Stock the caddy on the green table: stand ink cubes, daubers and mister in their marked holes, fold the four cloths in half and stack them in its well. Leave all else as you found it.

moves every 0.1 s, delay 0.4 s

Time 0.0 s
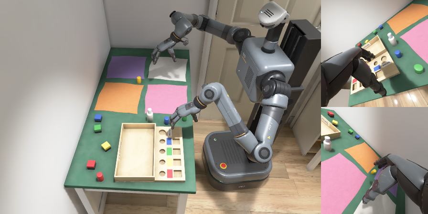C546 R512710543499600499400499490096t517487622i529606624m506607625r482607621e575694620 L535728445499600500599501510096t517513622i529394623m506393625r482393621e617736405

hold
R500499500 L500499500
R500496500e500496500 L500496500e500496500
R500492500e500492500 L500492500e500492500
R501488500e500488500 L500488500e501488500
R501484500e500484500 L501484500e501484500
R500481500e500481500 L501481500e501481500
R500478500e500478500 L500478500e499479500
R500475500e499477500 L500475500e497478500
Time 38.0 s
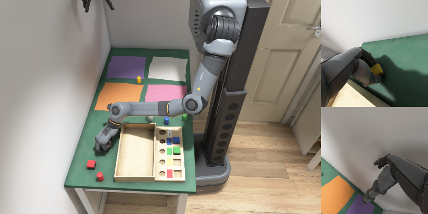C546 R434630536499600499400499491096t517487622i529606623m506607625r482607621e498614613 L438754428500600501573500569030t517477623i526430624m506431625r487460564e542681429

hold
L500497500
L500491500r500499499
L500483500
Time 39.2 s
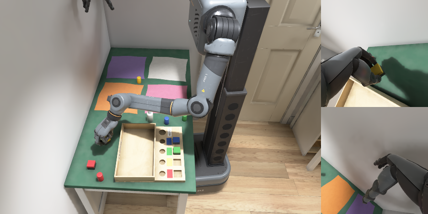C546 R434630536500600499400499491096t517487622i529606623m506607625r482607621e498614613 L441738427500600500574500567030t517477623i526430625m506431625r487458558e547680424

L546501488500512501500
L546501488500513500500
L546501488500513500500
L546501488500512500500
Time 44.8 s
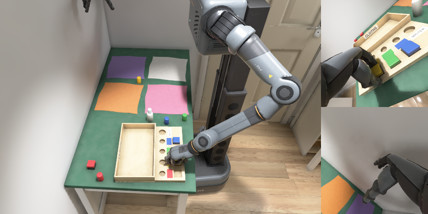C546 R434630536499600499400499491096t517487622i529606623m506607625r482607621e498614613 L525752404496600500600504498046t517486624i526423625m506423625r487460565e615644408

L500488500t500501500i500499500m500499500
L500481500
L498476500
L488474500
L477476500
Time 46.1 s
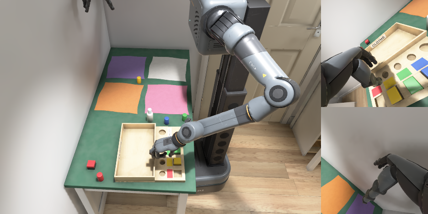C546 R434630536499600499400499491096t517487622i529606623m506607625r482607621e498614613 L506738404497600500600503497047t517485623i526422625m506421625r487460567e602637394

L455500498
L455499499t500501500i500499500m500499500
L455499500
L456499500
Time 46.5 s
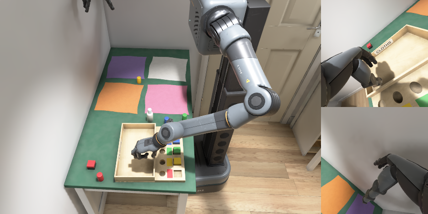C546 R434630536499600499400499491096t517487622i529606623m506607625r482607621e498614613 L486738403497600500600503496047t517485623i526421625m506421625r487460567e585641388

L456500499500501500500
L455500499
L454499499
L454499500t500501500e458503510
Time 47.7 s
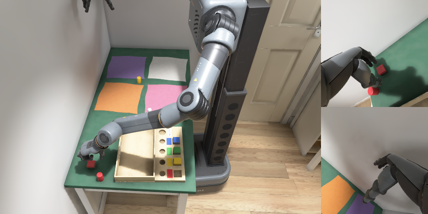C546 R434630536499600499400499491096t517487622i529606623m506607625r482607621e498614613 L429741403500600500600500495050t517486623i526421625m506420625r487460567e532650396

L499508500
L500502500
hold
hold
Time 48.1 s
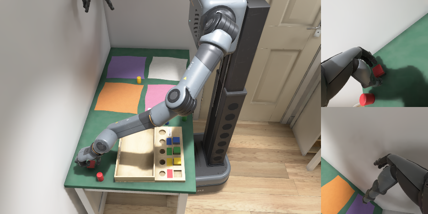C546 R434630536499600499400499491096t517487622i529606623m506607625r482607621e498614613 L425752402500600500600500495049t517486624i526421625m506420625r487460567e524655405

Lt500497500i500503500m500503500
Lt500492500i499508500m500508500
Lt500488500i499512500m500512500
Lt500489500i499511500m500511500
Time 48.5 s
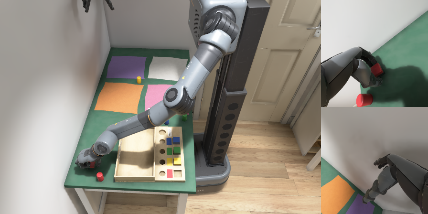C546 R434630536499600499400499491096t517487622i529606623m506607625r482607621e498614613 L424754402500600500600500495049t517486624i526421625m506420625r487460567e523656407

Lt500497500m500505500
L500500500i500502499m500501499
Lt501494498i500503498m500502498r500500498
Li500502499r500500497
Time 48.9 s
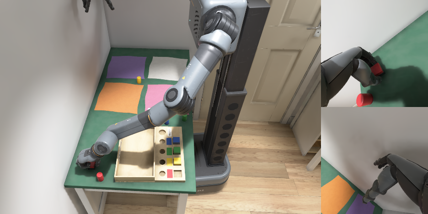C546 R434630536499600499400499491096t517487622i529606623m506607625r482607621e498614613 L424754402500600500600500495035t517479624i526428625m506428625r487460567e523656407

Lt501492498i500504499m500504499
Lr500500497
hold
Li500505499r500500497
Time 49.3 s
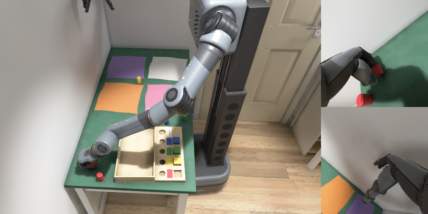C546 R434630536499600499400499491096t517487622i529606623m506607625r482607621e498614613 L424754402500600500600500495031t517478624i526431625m506431624r487460566e523656407

hold
Lr500500497
hold
L500499500
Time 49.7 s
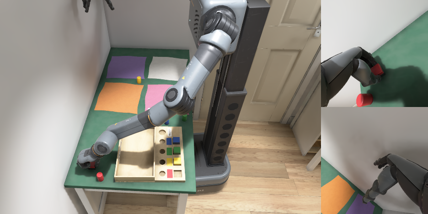C546 R434630536499600499400499491096t517487622i529606623m506607625r482607621e498614613 L424754402500600500600500495030t517477623i526431625m506431624r487460562e523656407

L500493500r500499499
L500485500
L500477500
L502471499
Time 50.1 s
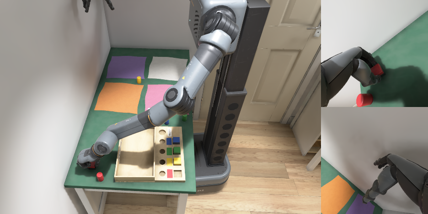C546 R434630536499600499400499491096t517487622i529606623m506607625r482607621e498614613 L424754402500600500600500495030t517478623i526431625m506431624r487460559e523656407

L510467499
L520467498
L532479496501500500500e532481474
L542492494
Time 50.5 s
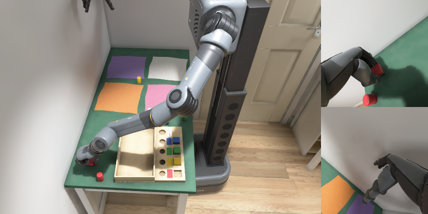C546 R434630536499600499400499491096t517487622i529606623m506607625r482607621e498614613 L424746402500600500600500495030t517478623i526431625m506431624r487459558e526654403

L546500494
L547501494501500499500
L546501494
L546501494
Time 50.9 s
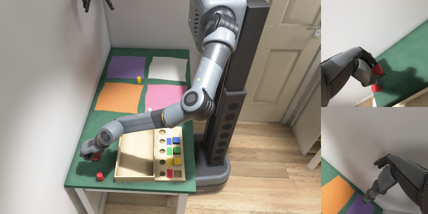C546 R434630536500600499400499491096t517487622i529606623m506607625r482607621e498614613 L435735401500600500600500495030t517478623i526431625m506431624r487459558e537647392

L546501494
L546501494501499500500
L546501494
L546501494
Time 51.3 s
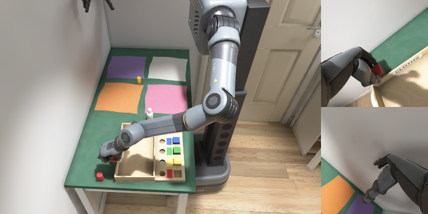C546 R434630536500600499400499491096t517487622i529606623m506607625r482607621e498614613 L455735398500600500600500495030t517478623i526431625m506431624r487459558e554642385

L545501495
L546501494501500499500
L547501494
L546501494
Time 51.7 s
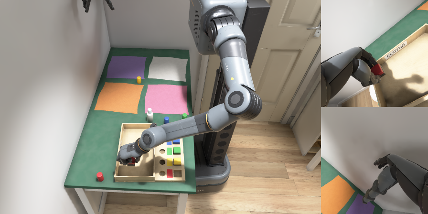C546 R434630536499600499400499491096t517487622i529606623m506607625r482607621e498614613 L475735395500600501600500496030t517478623i526431625m506431624r487459558e570637383

L546502494
L546502494
L545504494
L542508494
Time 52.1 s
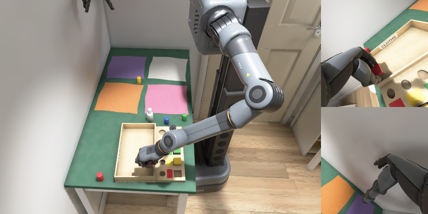C546 R434630536500600499400499491096t517487622i529606623m506607625r482607621e498614613 L495736392500600502600500496030t517478623i526431625m506431624r487459558e585631385

L534516496
L523522498501499500500
L514521499
L508516499500500499500
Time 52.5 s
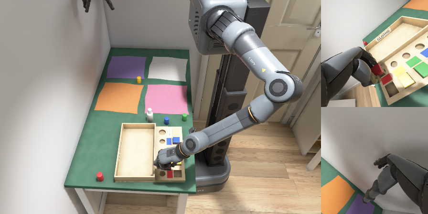C546 R434630536499600499400499491096t517487622i529606623m506607625r482607621e498613613 L514737390500600502600500496030t517478623i526431625m506431624r487459558e601627390

L504509500
hold
hold
hold
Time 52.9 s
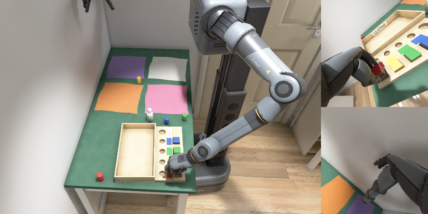C546 R434630536499600499400499491096t517487622i529606623m506607625r482607621e498614613 L524745389500600503600500497030t517478623i526431625m506431624r487459558e607632395

hold
L500501500
L500503500
L500504500
L500503500
L499503500
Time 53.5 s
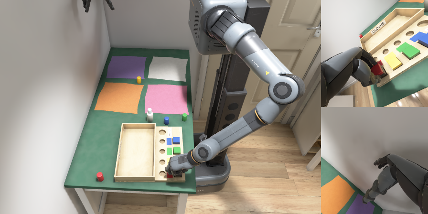C546 R434630536499600499400499491096t517487622i529606623m506607625r482607621e498613613 L524747389501600502600499497030t517478623i526431625m506431624r487459558e607633395

L499504500
L500504500
L500504500
L500504500
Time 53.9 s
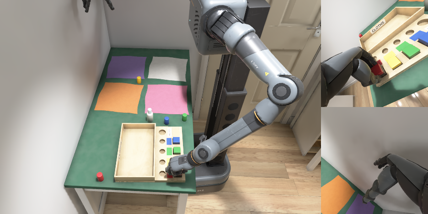C546 R434630536499600499400499491096t517487622i529606623m506607625r482607621e498613613 L524748389501600502600499497030t517478623i526431625m506431624r487459558e607635396

L500504500
L500503500
L500503500
L501504500
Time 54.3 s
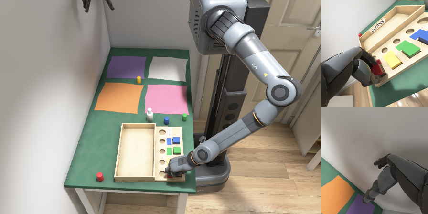C546 R434630536499600499400499491096t517487622i529606623m506607625r482607621e498613613 L524750389501600502600499497030t517478623i526431625m506431624r487459558e606636396

L501504500
L500503500
L501500500
hold
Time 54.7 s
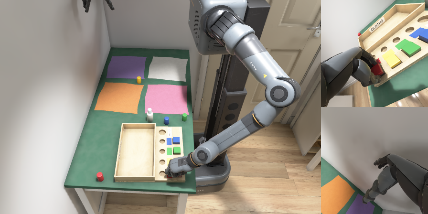C546 R434630536499600499400499491096t517487622i529606623m506607625r482607621e498613613 L524752389501600502600499497030t517478623i526431625m506431624r487459558e606638396

hold
hold
hold
L500500500
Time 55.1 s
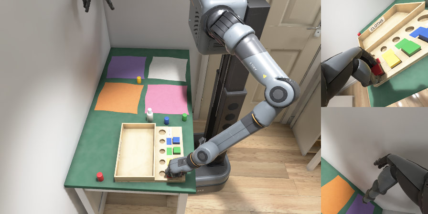C546 R434630536499600499400499491096t517487622i529606623m506607625r482607621e498613613 L524752389501600502600499497030t517478623i525432624m506431624r487459558e606638397

Lt500496500i500502500m500502500
Lt500499500i500501500m500501500
Lt500501500i500499500m500499500
Lt500501500i500498500m500498500
Lt500502500i500497500m500497500
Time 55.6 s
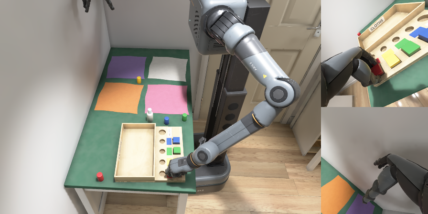C546 R434630536499600499400499491096t517487622i529606623m506607625r482607621e498613613 L524752389501600502600499497030t517478623i525431624m506431624r487459558e606638396

Lt500503500i500497500m500497500
Lt500504500i501493500m500492500r500501503
Lt500502500m500492500r500501505
Lt500501500m500492500r500501506
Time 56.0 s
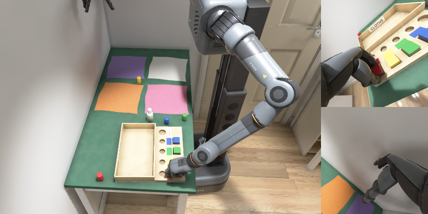C546 R434630536499600499400499491096t517487622i529606623m506607625r482607621e498613613 L524752389501600502600499497033t517480623i526430625m506430624r487459558e606638396

Lr500500505
hold
Lm500499501r500500502
hold
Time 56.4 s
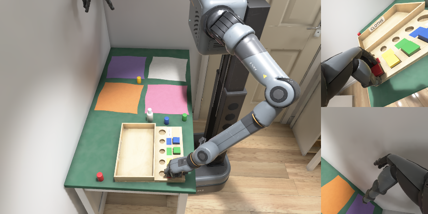C546 R434630536499600499400499491096t517487622i529606623m506607625r482607621e498613613 L524752389501600502600499497043t517483623i526423625m506423624r487460562e606638396

Lm500500501
Lm500501501
L500498500
L500492499500500500500m500502500
L500485499
L500478500
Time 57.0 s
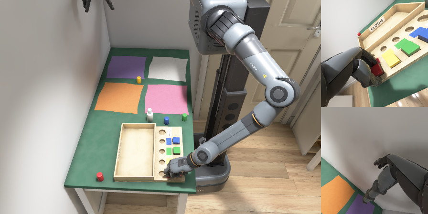C546 R434630536499600499400499491096t517487622i529606623m506607625r482607621e498613613 L524752389501600502600499497045t517483623i526423625m506420625r487460566e606638396

L494474501
L483473501
L471478499
L460489498
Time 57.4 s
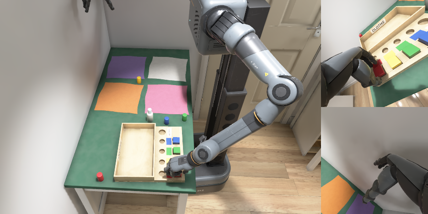C546 R434630536499600499400499491096t517487622i529606623m506607625r482607621e498613613 L524747388501600502600499497045t517483623i526423625m506422625r487460566e607635396

L454497498499499500500
L453500497
L454500498
L454499499
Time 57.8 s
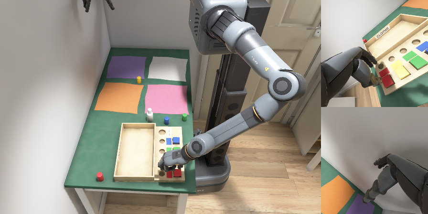C546 R435630536499600499400499491096t517487622i529606623m506607625r482607621e498613613 L515737388501600502600499497044t517483623i526423625m506422625r487460566e604627391

L454499498
L453499498499500501500
L452498498499499501500
L453499499
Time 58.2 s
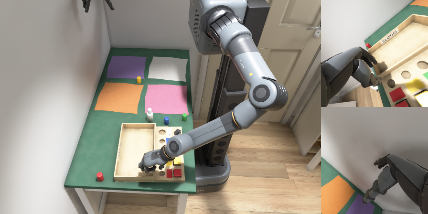C546 R434630536499600499400499491096t517487622i529606623m506607625r482607621e498613613 L497737388501600502600499498044t517483623i526423625m506422625r487460566e588630385

L453499498
L453498498
L452498499
L452498499499499501500
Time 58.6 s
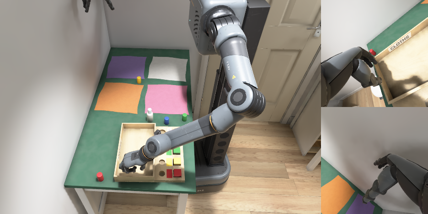C546 R434630536499600499400499491096t517487622i529606623m506607625r482607621e498613613 L475737387500600501600500499044t517483623i526423625m506422625r487460566e572634382

L454502499i500501500m500501500
L461510498
L470517499
L483522499
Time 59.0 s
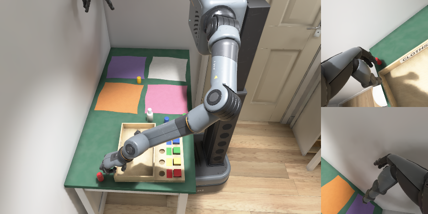C546 R434630536499600499400499491096t517487622i529606623m506607625r482607621e498613613 L454737386500600501600500499044t517483623i526423625m506422625r487460566e554637383

L493523499
L498519499
L499512500
L499505499
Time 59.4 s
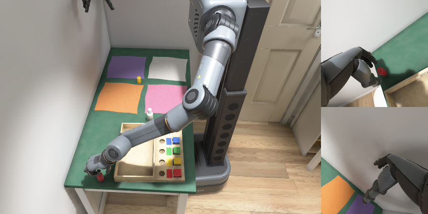C546 R434630536499600499400499491096t517487622i529606623m506607625r482607621e498613613 L439742386500600501600500499044t517483623i526423625m506423625r487460566e538642389

hold
L501500500499500500500
hold
hold
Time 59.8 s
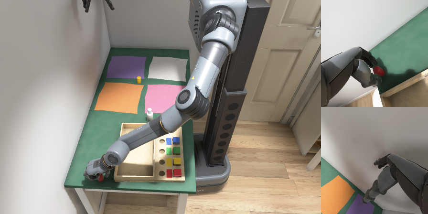C546 R434630536499600499400499491096t517487622i529606623m506607625r482607621e498613613 L438749386500600500600500499044t517483623i526423625m506423625r487460566e533647394

hold
Lt500495500i500505500m500505500
Lt500490500i499510500m500511500
Lt500489500i499512500m500512500
